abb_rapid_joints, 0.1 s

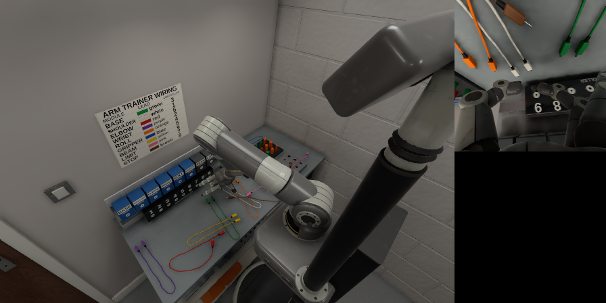R joints -22 62 -32 120 -26 -42 -17, 610 -68 67, 50 -1 -86, 19 98 9, 26, tips 0 -26 158, 30 125 157, 0 23 160, -30 122 159. Torso joints 965. Base. Camera -52 457 1084, 55 -50 -67, -68 -73 -2
MoveAbsJ [-22.0,62.1,-32.2,120.1,-25.6,-42.0,-16.6], vmax, fine, tool0;
g_MoveTo 26.2;
Set_thumb [0.0,-26.0,158.0];
Set_index [30.3,124.9,156.7];
Set_middle [0.0,23.5,160.1];
Set_ring [-30.3,122.2,159.3];
Set_torso [964.5];
Set_base [0.0,0.0,0.0];

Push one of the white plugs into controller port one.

MoveAbsJ [-20.3,63.6,-31.8,117.0,-29.7,-43.9,-17.6], vmax, fine, tool0;
g_MoveTo 25.8;
Set_thumb [0.0,-26.1,157.6];
Set_index [30.3,125.6,156.1];
Set_middle [0.0,23.4,160.7];
Set_ring [-30.3,125.5,156.0];
